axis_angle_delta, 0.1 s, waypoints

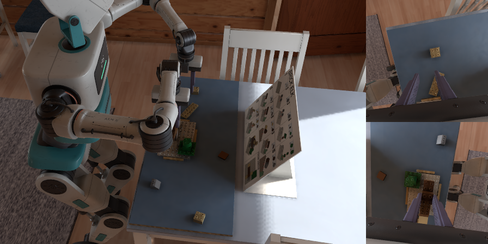R 374 -17 137, 1 0 -100, -99 12 -1, 30. L 419 235 85, 0 0 -100, 99 -12 0, 45. Base. Camera 438 -1028 1224, -1 68 -73, 100 3 1

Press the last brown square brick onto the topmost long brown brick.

right position: 0.0 0.0 -0.9; rotation: 0.03 0.00 1.00 0.4; gripper: 2.0
left position: 0.0 0.0 0.0; rotation: 0.02 -0.16 0.99 0.1
base: 0.0 0.0 0.0
